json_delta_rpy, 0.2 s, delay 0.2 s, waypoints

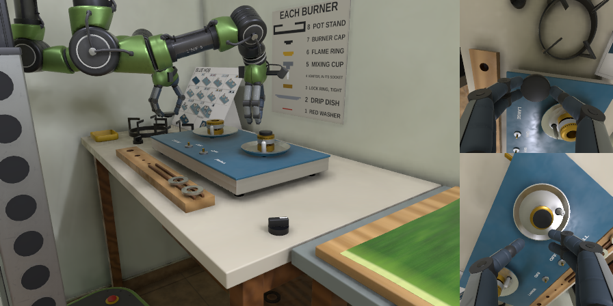R 419 -364 973, 0 0 -100, -88 -47 0, 37, tips 0 -27 145, 12 27 147, -12 27 147. L 387 15 954, 0 0 -100, 99 -14 0, 41, tips 0 29 145, 12 -29 146, -12 -28 146. Base. Camera -264 -991 1131, 65 71 -27, 73 -69 -3

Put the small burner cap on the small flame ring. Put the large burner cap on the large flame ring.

{"right": {"position": {"x": -9.6, "y": 91.9, "z": -7.3}, "rotation": {"roll": 0.3, "pitch": 0.0, "yaw": 24.6}, "grip": 0.30, "thumb": {"thumb_x": 0.0, "thumb_y": 0.0, "thumb_z": -0.1}, "index": {"index_x": 0.0, "index_y": 0.2, "index_z": -0.1}, "middle": {"middle_x": 0.0, "middle_y": -0.2, "middle_z": -0.1}}, "left": {"position": {"x": 60.3, "y": -121.9, "z": 17.4}, "rotation": {"roll": -0.2, "pitch": -0.1, "yaw": -0.3}, "grip": 0.21, "thumb": {"thumb_x": 0.0, "thumb_y": -9.6, "thumb_z": -2.7}, "index": {"index_x": 0.0, "index_y": 8.7, "index_z": -1.9}, "middle": {"middle_x": 0.0, "middle_y": 8.6, "middle_z": -1.9}}, "base": {"forward": -0.1, "left": 0.1, "turn_left": 0.0}}
